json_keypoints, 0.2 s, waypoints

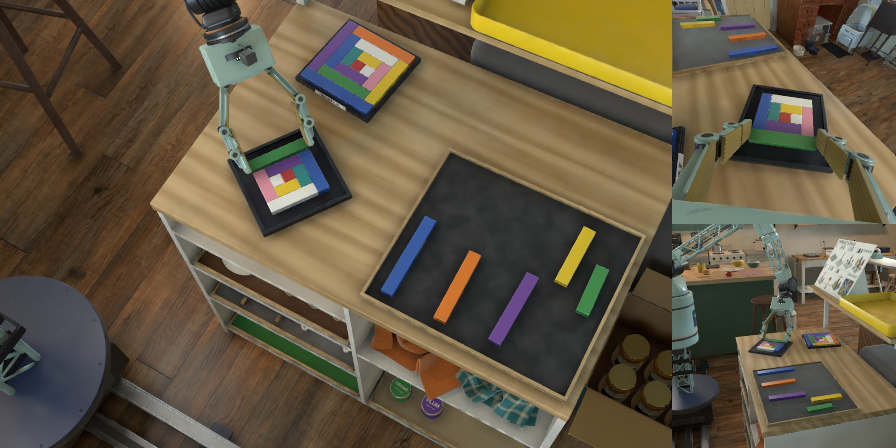R 594 -511 822, -38 -56 -73, -83 56 0, 123. Base. Camera -67 -1173 2293, 35 29 -89, 51 -86 -8
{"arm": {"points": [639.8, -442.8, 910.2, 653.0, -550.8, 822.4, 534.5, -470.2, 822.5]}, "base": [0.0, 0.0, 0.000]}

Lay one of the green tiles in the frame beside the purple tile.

{"arm": {"points": [638.7, -443.7, 904.5, 650.0, -549.8, 816.5, 536.0, -472.6, 816.4]}, "base": [0.0, -0.2, 0.000]}
